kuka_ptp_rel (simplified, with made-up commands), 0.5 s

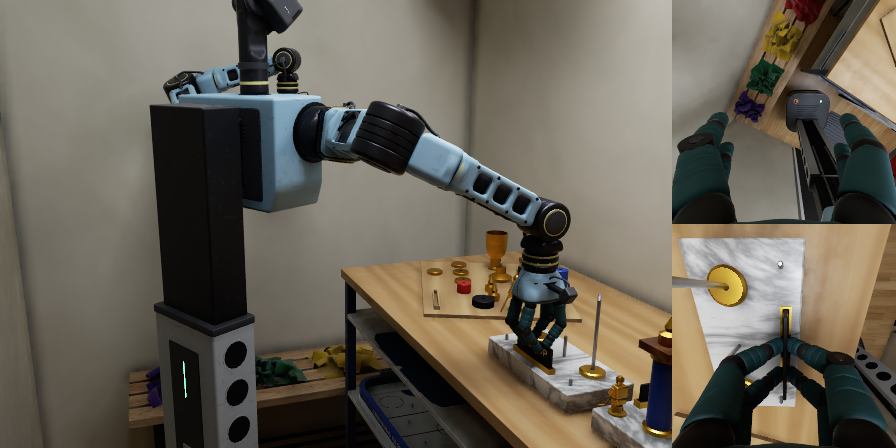R joints 79 129 -108 103 -88 61 1, 151 -617 74, 2 0 -100, -87 48 -2, 0, tips 18 -5 130, 19 8 130, -19 7 131, -19 -6 130. L joints 117 66 -90 122 -67 105 -32, 368 241 343, 0 0 -100, 0 -100 0, 112, tips 19 66 131, 19 -66 131, -19 -66 131, -19 66 131. Torso joints 786. Base. Camera -836 -1069 534, 71 67 -23, 68 -73 -1

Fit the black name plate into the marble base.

R: PTP_REL {A1 -0.03, A2 -0.43, A3 -0.76, A4 -0.29, A5 -0.05, A6 -0.80, A7 0.10}
R: GRIP(0.4)
R: SET_thumb({thumb_x 0.0, thumb_y -6.4, thumb_z 5.5})
R: SET_index({index_x 0.0, index_y 8.1, index_z 9.6})
R: SET_middle({middle_x 0.0, middle_y 8.5, middle_z 10.3})
R: SET_ring({ring_x 0.0, ring_y -8.0, ring_z 9.7})
L: PTP_REL {A1 0.01, A2 -0.05, A3 0.01, A4 -0.02, A5 0.02, A6 0.01, A7 0.04}
